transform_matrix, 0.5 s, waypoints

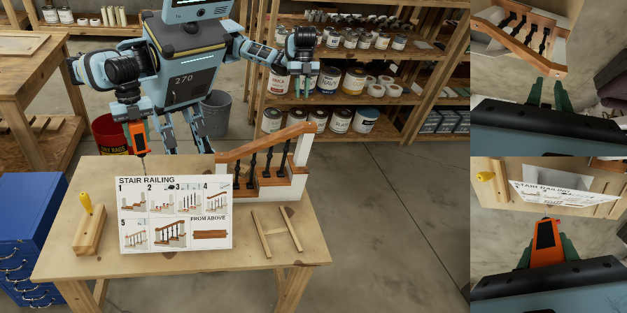R 595 -462 472, 29 -4 -96, 17 99 1, 42. L 664 160 486, 41 -23 -88, 49 87 0, 24. Base. Camera 1330 -678 1058, -58 47 -66, 58 81 7
right matrix: -0.944 0.166 0.286 0.595 0.162 0.986 -0.037 -0.462 -0.288 0.011 -0.958 0.472; gripper: 0.042
left matrix: -0.771 0.486 0.412 0.664 0.427 0.874 -0.231 0.160 -0.472 -0.003 -0.882 0.486; gripper: 0.024
base: 0.000 0.000 0.000

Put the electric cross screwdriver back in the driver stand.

right matrix: -0.892 0.368 0.264 0.549 0.358 0.930 -0.087 -0.607 -0.277 0.016 -0.961 0.361; gripper: 0.032
left matrix: -0.771 0.485 0.412 0.664 0.427 0.874 -0.231 0.161 -0.472 -0.002 -0.882 0.486
